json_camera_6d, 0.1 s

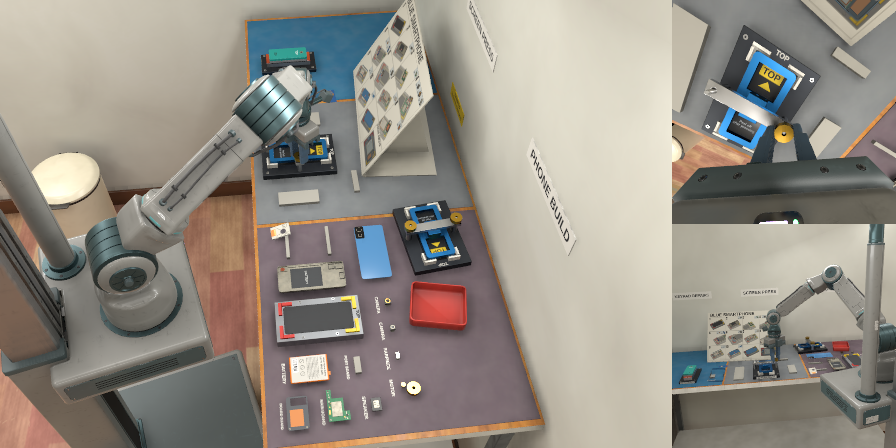R -91 -172 1627, 0 62 79, 67 58 -46, 25. Base. Camera 1238, 0 -62 -78
{"arm": {"position": [-0.091, -0.172, 1.627], "rotation": [0.739, -0.532, 0.413, 0.673, 0.580, -0.459], "gripper": 0.025}, "base": [0.000, 0.000, 0.000]}

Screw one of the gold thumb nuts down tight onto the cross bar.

{"arm": {"position": [-0.092, -0.173, 1.628], "rotation": [0.941, -0.271, 0.201, 0.337, 0.742, -0.580], "gripper": 0.015}, "base": [0.000, 0.000, 0.000]}
